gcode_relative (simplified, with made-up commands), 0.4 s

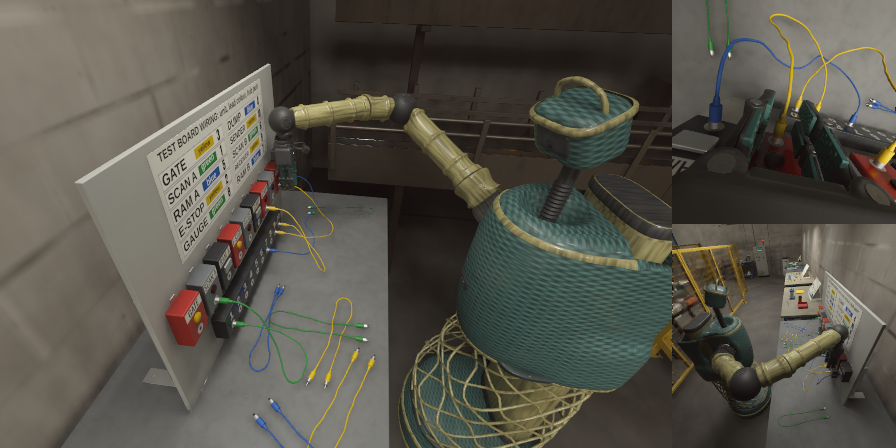R 801 -304 247, -5 0 -100, 3 100 0, 33. Base. Camera 539 746 831, 6 -81 -58, -100 -10 2

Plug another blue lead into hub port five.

G91 G1 X-22.3 Y25.3 Z34.9 A0.1 B0.0 C-1.2 S33.3
